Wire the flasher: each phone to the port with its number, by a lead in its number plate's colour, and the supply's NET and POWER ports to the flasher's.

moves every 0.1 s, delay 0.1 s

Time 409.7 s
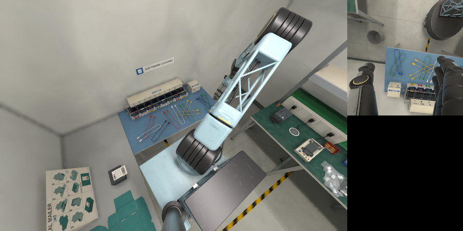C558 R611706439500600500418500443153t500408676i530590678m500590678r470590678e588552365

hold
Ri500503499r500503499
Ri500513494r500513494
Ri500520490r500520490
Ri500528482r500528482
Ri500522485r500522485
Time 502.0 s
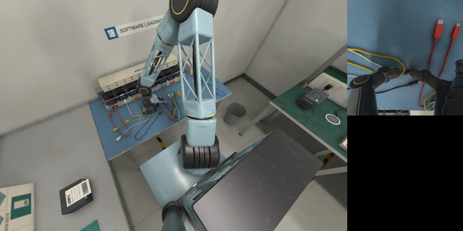C558 R457702390505600505578493563021t500477658i530623658m500521660r470623658e513534374

R500490500
R500481500t500500501
R500477500
R500478500e512489489
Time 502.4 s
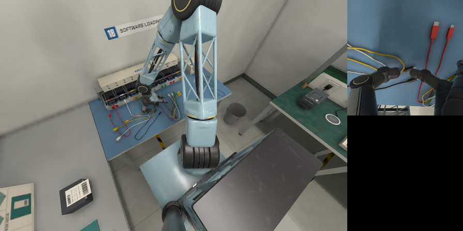C558 R457697390505600506578493563021t500477657i530624657m500521660r470625657e514532371

R500486500e509494494
Re504499498
hold
hold
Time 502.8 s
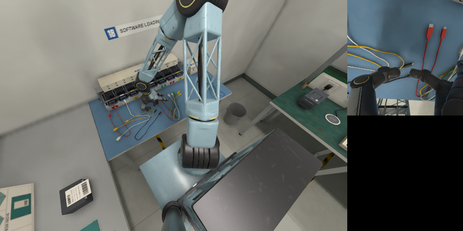C558 R457692390505600505578493563021t500477658i530624657m500521660r470625657e518528368

R493497496500487499500t500502500m500499500
R486495492500475499500t500502499i500500501m500498499e500502502
R483494491501468499500t500506497i500498503m500491496r500495504e502503503
R485495492501467500500t500502500i500500501m500498500r500500499e504503504
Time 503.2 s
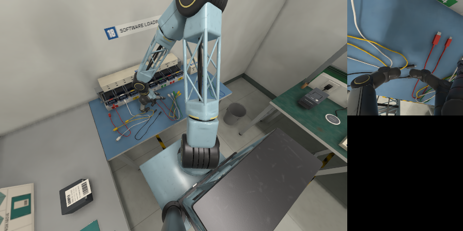C558 R453691388505600507561492579018t500478658i530625656m500520659r470625657e518529368

R486495492501466500500t500504498i500497502m500493497r500498502e505503505
R486496493501466500500t500499501i500501499m500503502r500503498e506504506
R487497493500466500500t500499501e507506506
R489497494500466500500e508507507
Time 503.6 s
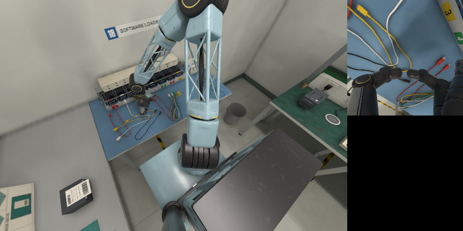C558 R447689385501600510516490598011t500481657i530624658m500515658r470624657e519530370

R489497494501466500500e509507507
R489497494501467500500e510508508
R490499494501467500500e511510510
R490499495500466501500
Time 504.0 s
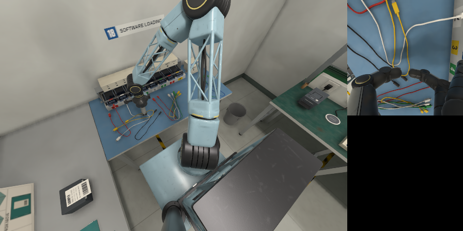C558 R442688383497599510467490594015t500480658i530625656m500518659r470625657e523533373

R490498495500466501500
R490498495500466501500e512513512
R490499494501466501500e513516514
R491500495501467501500e513518515
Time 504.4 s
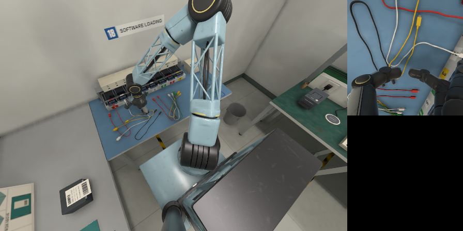C558 R438687380491599507426489566015t500480658i530625656m500518659r470625657e528538378

R490500495500467501500e512519515
R490499496500466501500e512521515
R490500496500466501500e512523516
R490500496500466501500e510524517
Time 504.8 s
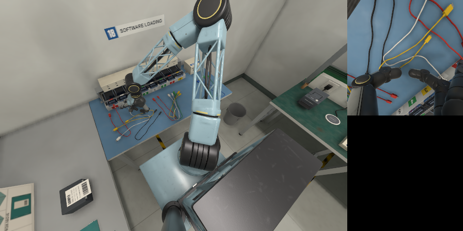C558 R434687378487599503403487523015t500480658i530625656m500518659r470625657e533546384

R490500495500466501500e508525517
R490501495500466501500e506526517
R489501496500467501500e504527516
R489501496500467501500e502528516
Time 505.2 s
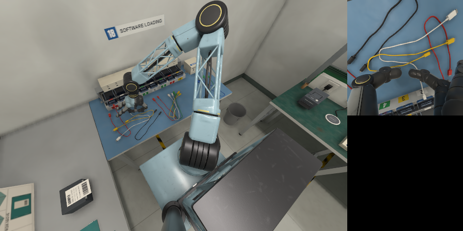C558 R429687376486599496405486474015t500480658i530625657m500518659r470625657e536556391

R490501495500466501500e498528515
R489501495499466501500e496527515
R489501495499466500500e492527514
R488501495500466500500e489526513
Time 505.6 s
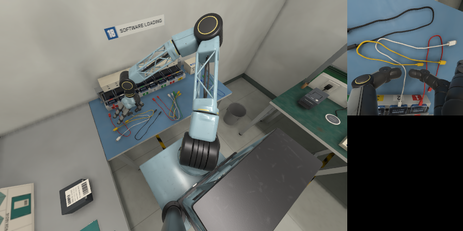C558 R425687374489599489429484432015t500480658i530625657m500518659r470625657e536567397

R488502494500466500500e486523512
R488502495499467500500e484523511
R488502494499466500500e482522510
R487503494499466501500e480521509
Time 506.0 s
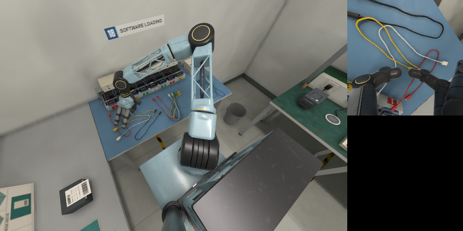C558 R420688372495599484470483406015t500480658i530625657m500518659r470625657e531578402

R486503494499466500500e477519508
R486504493499467500500e474518506
R484504492500467500500e471518505
R484504492500466500500e469515503
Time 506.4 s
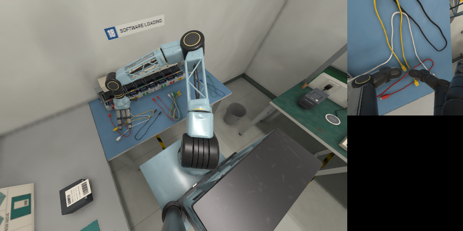C558 R415689369504598482518481404015t500480658i530625657m500518659r470625657e522586406

R482504492500467500500e468514502
R483505491500471499500e469513501
R489503494500482499500e479507500
hold
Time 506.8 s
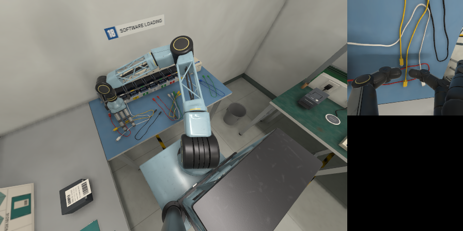C558 R408691365512598484559481421015t500480658i530625657m500518659r470625657e509593407

hold
hold
R506508504500499501500
R512516508
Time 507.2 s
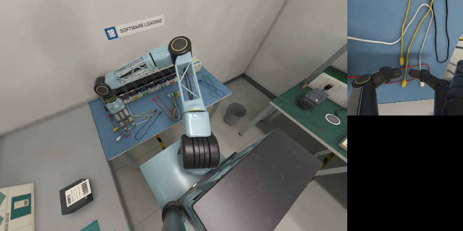C558 R408691366512598485560481423015t500480658i530625657m500518659r470625657e507594407

R514521510500499500500
R510521508500499500500
R506519504e505512503
R504516502e503513503
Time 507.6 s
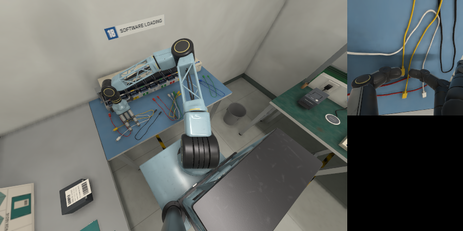C558 R413700369512598485562481424015t500480658i530625657m500518659r470625657e511597408

R502513501
R500510500
R500506500
hold
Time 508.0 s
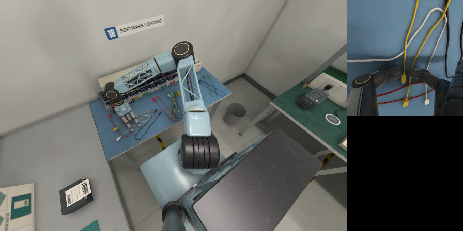C558 R413705369512598485562481424015t500480658i530625657m500518659r470625657e512601409

hold
Rt500502501m500499501
Rt500505501m500496501
hold
Rt500504500m500495500
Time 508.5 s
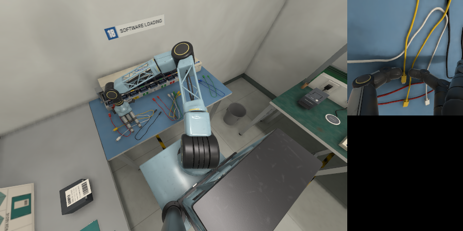C558 R413705370512598485562481424012t500482658i530625657m500517660r470625657e511601409

Rt500504500m500494500
hold
Rt500504500m500495500
Rt500504500m500494500
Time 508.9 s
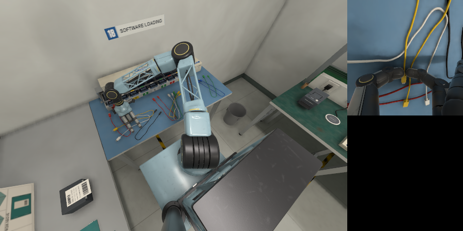C558 R413705370512598485562481424002t500486658i530625657m500511661r470625657e511601409

Rt500504500m500494500
Rt500499500m500497499
Rt500506496i500497502m500490493r500498501
Rt500511492i500494505m500481487r500495504
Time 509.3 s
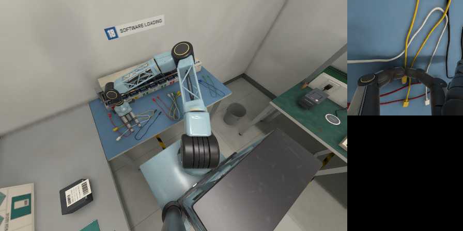C558 R413705370512598485562481424000t500488659i530625657m500508662r470625657e511601409

Rt500516490i500493506m500476482r500491507
Ri500492506r500492506
Rt500514491i500492506m500478485r500494504
Rt500510494i500492506m500483489r500497502
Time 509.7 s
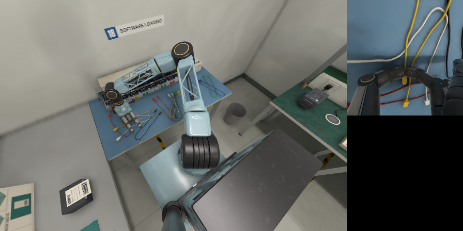C558 R413705370512598485562481424000t500489658i530618662m500508661r470612668e511601409

Rt500507496i500492505m500488493r500499501
R500498500i500492505
R500495500i500492505m500487492
R500487500i500492505
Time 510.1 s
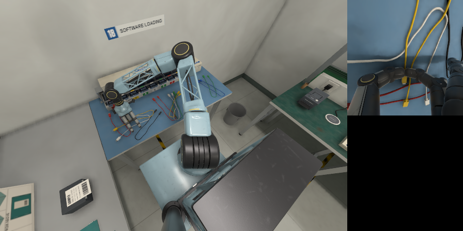C558 R413705370512598485562481424000t500489659i530608669m500508661r470606672e512601409

R500480500i500492505r500501499
R501476500i500493503e503487497
R501477500e504490498
R500485499i500497501r500498501
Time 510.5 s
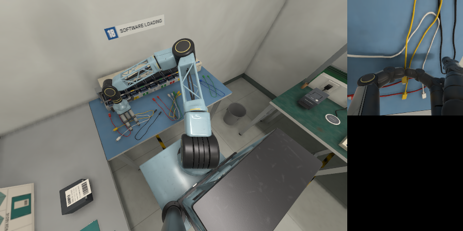C558 R413698370512598485562481424000t500489659i530599675m500508661r470607671e513596408

Ri500498501r500496502
R500500500i500498501
Rr500496502
Rr500496502
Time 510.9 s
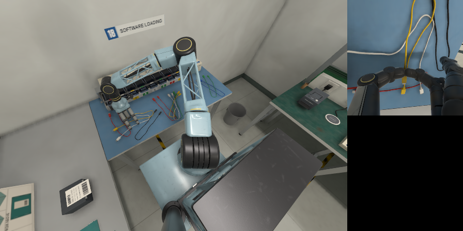C558 R413694369512598485562481424000t500489659i530595676m500508661r470604672e513595408

Rr500496502
R503497507500507500500r500496502
R508494516501517500500r500496501
R512492522501527500500t500509495m500486491r500497501e526489498
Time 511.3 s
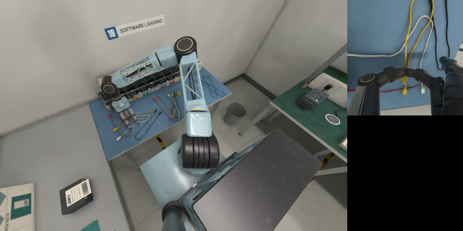C558 R414694372511598485556481420000t500489659i530595676m500508661r470599675e515594408

R512492523501532500500t500510493m500483489r500497501e530491498
R511494522500533500500t500512492m500481487e529490497
R511495520501534500500t500513491m500479485r500498501e526488496
R511496519501534500500t500514490m500477483
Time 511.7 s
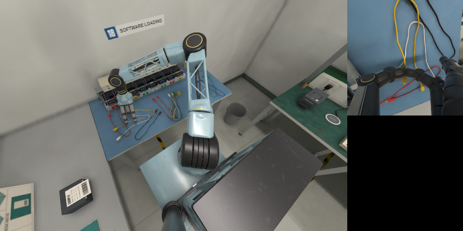C558 R419690381503598482515482403000t500489659i530595676m500508661r470596676e525589407

R511497519501534500500t500515489m500476482
R510498519501534500500t500515490e520485493
R510500518501534500500e519486493
R511501519500534500500e517486493
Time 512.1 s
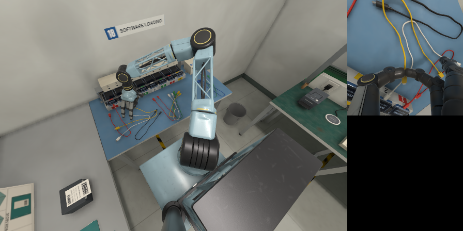C558 R423689388495599484466484407000t500489659i530595676m500507661r470595676e534583404

R511503521500534500500e514486493
R510505525501533499500e511488494
R509507529501532499500e508490495
R503506531500523500500e503497498
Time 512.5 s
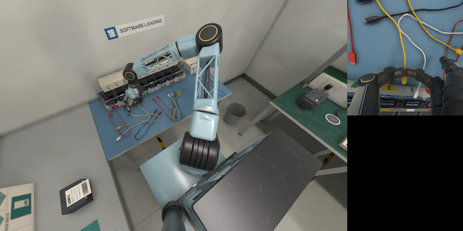C558 R427691398490599489426485434000t500489659i530595676m500507661r470595676e540578401

R496505530500510500500e497506503
R494504521
R496502509t500514490i500499500m500478484
Rt500515490m500476483
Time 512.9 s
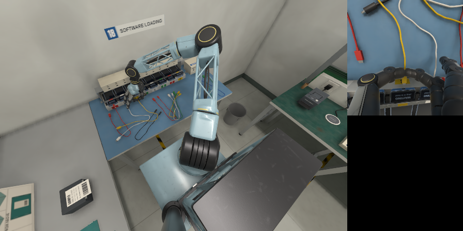C558 R426694408488599490417485446000t500489659i530595676m500507661r470595676e540579402

hold
Rt500512492i500498501m500481487r500498501
R499500501500500501500t500508495i500497502m500486492r500496502
R497500506498500503500i500498501m500487492r500497501
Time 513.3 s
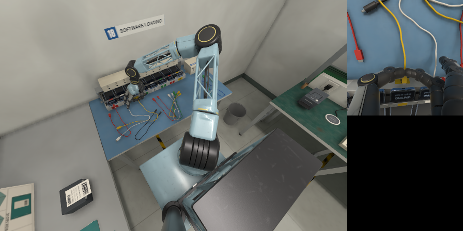C558 R426694409488599491417485446000t500489659i530593677m500507661r470594677e540579402

R496500510496500505500i500501500m500486491r500499500
R496501509t500510493m500483489r500501499
R497502505t500511493m500482488
R496502503t500508495m500487492r500501500
